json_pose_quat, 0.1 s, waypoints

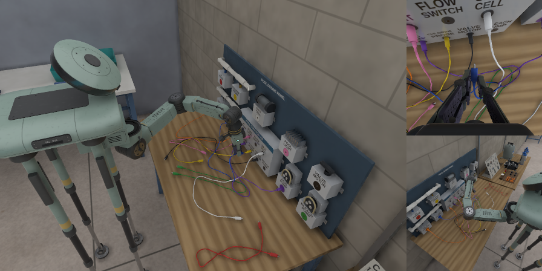R 747 -123 145, 20 -3 -98, -16 -99 0, 13. Base. Camera 216 -988 1072, 28 72 -63, 93 -36 0
{"arm": {"position": [0.747, -0.123, 0.145], "rotation": [0.009, 0.992, -0.080, 0.100], "gripper": 0.013}, "base": [0.000, 0.000, 0.000]}

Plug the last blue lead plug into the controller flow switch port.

{"arm": {"position": [0.798, -0.093, 0.146], "rotation": [-0.001, 0.995, -0.006, 0.103], "gripper": 0.000}}
